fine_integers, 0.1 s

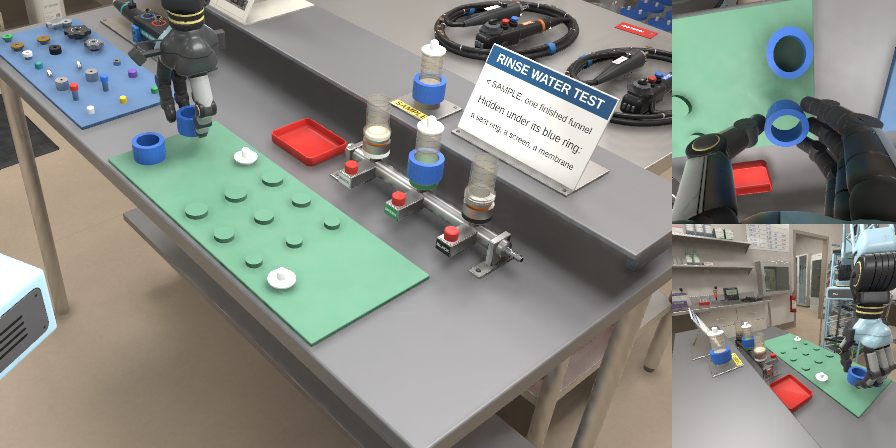R 790 136 923, 2 3 -100, 58 82 3, 51, tips 0 -35 175, 30 29 177, 0 39 179, -30 29 177. Camera -231 -595 1626, 73 32 -60, 42 -91 4
79030,13568,92281,9487,29815,491,5137,0,-3545,17518,3034,2948,17701,0,3921,17856,-3035,2901,17717

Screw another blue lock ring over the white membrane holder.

79617,10671,97035,7230,30510,488,3631,0,-2817,17376,3034,2871,17700,0,2887,17707,-3034,2812,17716
